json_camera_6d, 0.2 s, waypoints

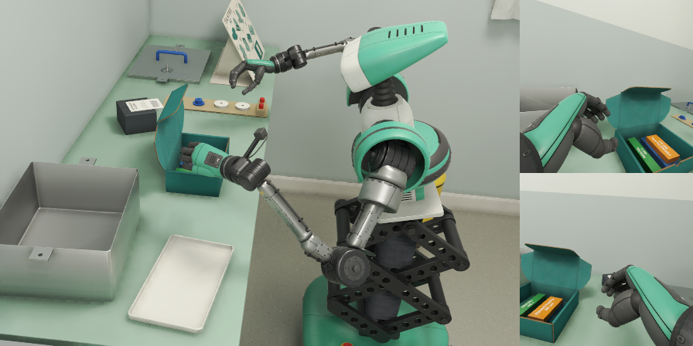R -65 -279 1963, -53 84 -8, -84 -54 -10, 25, tips 14 27 124, 21 67 125, 5 67 126, -12 68 122, -28 69 109. L -151 -44 1573, -27 4 96, 88 41 23, 43, tips 14 -18 124, 21 -76 126, 4 -75 126, -13 -76 122, -27 -78 109. Base. Camera 1814, 7 -85 -53
{"right": {"position": [-0.065, -0.279, 1.963], "rotation": [0.128, -0.013, -0.992, -0.837, -0.538, -0.101], "gripper": 0.025, "thumb": [0.014, 0.027, 0.124], "index": [0.021, 0.067, 0.125], "middle": [0.005, 0.067, 0.126], "ring": [-0.012, 0.068, 0.122], "little": [-0.028, 0.069, 0.109]}, "left": {"position": [-0.151, -0.044, 1.573], "rotation": [0.389, -0.909, 0.151, 0.881, 0.414, 0.227], "gripper": 0.043, "thumb": [0.014, -0.018, 0.124], "index": [0.021, -0.076, 0.126], "middle": [0.004, -0.075, 0.126], "ring": [-0.013, -0.076, 0.122], "little": [-0.027, -0.078, 0.109]}, "base": [0.000, 0.000, 0.000]}

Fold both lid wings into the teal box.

{"right": {"position": [-0.096, -0.276, 1.956], "rotation": [0.088, -0.132, -0.987, -0.849, -0.528, -0.005], "gripper": 0.026, "thumb": [0.014, 0.027, 0.124], "index": [0.021, 0.067, 0.125], "middle": [0.005, 0.067, 0.126], "ring": [-0.012, 0.068, 0.122], "little": [-0.028, 0.069, 0.110]}, "left": {"position": [-0.175, -0.051, 1.574], "rotation": [0.309, -0.946, 0.097, 0.913, 0.324, 0.249], "gripper": 0.031, "thumb": [0.015, -0.024, 0.124], "index": [0.021, -0.069, 0.126], "middle": [0.004, -0.069, 0.126], "ring": [-0.013, -0.071, 0.122], "little": [-0.027, -0.074, 0.109]}, "base": [0.000, 0.000, 0.000]}
